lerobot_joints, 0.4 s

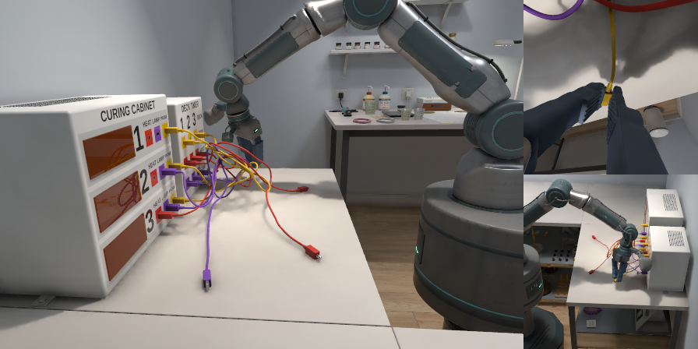R joints -14 42 81 -22 67 138, 641 65 56, -5 -38 -93, 92 -37 10, 10. Torso joints 38. Base. Camera 164 904 314, 45 -84 -30, -88 -47 -3
{"j1.pos": -14.3, "j2.pos": 42.2, "j3.pos": 80.6, "j4.pos": -22.5, "j5.pos": 67.2, "j6.pos": 137.9, "grip.pos": 11, "t1.pos": 37.9, "forward.pos": 0.0, "left.pos": 0.0, "turn_left.pos": 0.0}

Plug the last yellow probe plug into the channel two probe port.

{"j1.pos": -13.4, "j2.pos": 32.5, "j3.pos": 89.2, "j4.pos": -23.6, "j5.pos": 61.7, "j6.pos": 126.9, "grip.pos": 0, "t1.pos": 38.0, "forward.pos": 0.0, "left.pos": 0.0, "turn_left.pos": 0.0}
